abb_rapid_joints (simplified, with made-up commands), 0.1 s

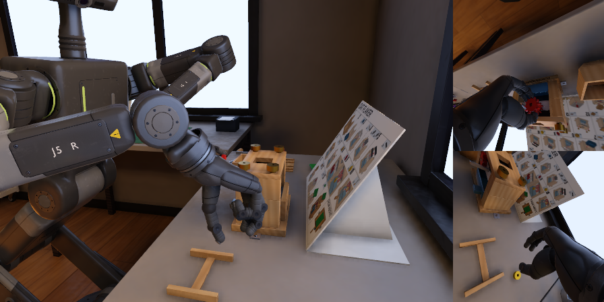R joints 72 63 -59 102 81 -63 -10, 533 -283 118, 8 -7 -99, 73 68 1, 35, tips 15 22 125, 24 72 126, 6 72 125, -10 40 66, -21 39 60. L joints 114 11 -120 135 39 -83 -24, 418 32 125, 98 13 -14, 8 40 91, 31, tips 15 -22 124, 24 -69 125, 6 -66 124, -10 -43 56, -22 -41 51. Torso joints 226. Base. Camera 640 -703 377, -26 93 -28, 97 26 -2
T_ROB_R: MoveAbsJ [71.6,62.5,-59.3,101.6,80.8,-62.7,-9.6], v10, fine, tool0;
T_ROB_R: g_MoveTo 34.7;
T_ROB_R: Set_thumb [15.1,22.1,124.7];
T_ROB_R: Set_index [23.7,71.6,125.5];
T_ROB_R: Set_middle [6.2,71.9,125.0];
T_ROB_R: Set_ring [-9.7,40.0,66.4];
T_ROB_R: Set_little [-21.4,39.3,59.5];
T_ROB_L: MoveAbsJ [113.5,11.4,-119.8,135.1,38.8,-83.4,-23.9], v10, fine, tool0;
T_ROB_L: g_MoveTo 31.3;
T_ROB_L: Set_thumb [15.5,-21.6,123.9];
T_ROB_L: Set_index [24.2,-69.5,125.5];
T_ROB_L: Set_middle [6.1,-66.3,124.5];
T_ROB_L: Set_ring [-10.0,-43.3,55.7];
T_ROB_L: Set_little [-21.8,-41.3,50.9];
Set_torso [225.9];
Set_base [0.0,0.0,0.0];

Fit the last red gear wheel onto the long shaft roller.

T_ROB_R: MoveAbsJ [68.1,62.8,-59.4,92.3,86.3,-59.4,-16.2], v400, fine, tool0;
T_ROB_R: g_MoveTo 34.6;
T_ROB_R: Set_thumb [15.2,21.8,124.7];
T_ROB_R: Set_index [23.7,71.4,125.5];
T_ROB_R: Set_middle [6.2,71.9,125.4];
T_ROB_R: Set_ring [-9.7,40.1,66.7];
T_ROB_R: Set_little [-20.5,39.3,59.6];
T_ROB_L: MoveAbsJ [105.7,5.1,-119.3,130.1,31.0,-90.5,-32.4], v400, fine, tool0;
T_ROB_L: g_MoveTo 16.3;
T_ROB_L: Set_thumb [17.5,-37.8,120.0];
T_ROB_L: Set_index [22.5,-59.2,123.3];
T_ROB_L: Set_middle [5.9,-60.5,122.5];
T_ROB_L: Set_ring [-10.2,-43.6,55.5];
T_ROB_L: Set_little [-21.3,-41.0,51.3];
Set_torso [224.9];
Set_base [-0.2,0.0,0.0];
